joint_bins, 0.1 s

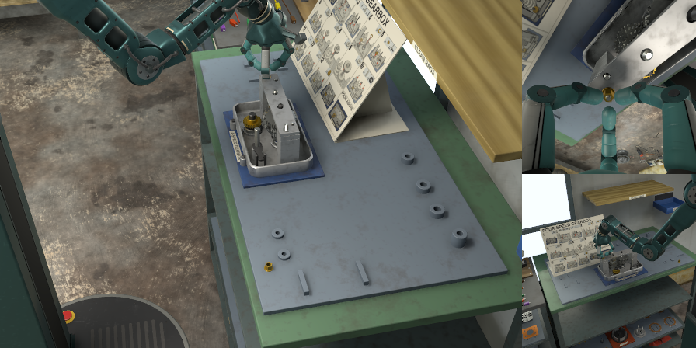R joints -28 25 88 -8 -73 -169, 530 218 1007, 0 0 -100, -96 -27 0, 18, tips 0 -17 137, 15 9 136, -15 9 137. Torso joints 829. Base. Camera 258 -1169 1941, 13 73 -66, 98 -19 -1

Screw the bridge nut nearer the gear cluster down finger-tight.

128 128 127 128 129 128 31 128 128 128 128 128 128 128 128 128 128 128 128 128
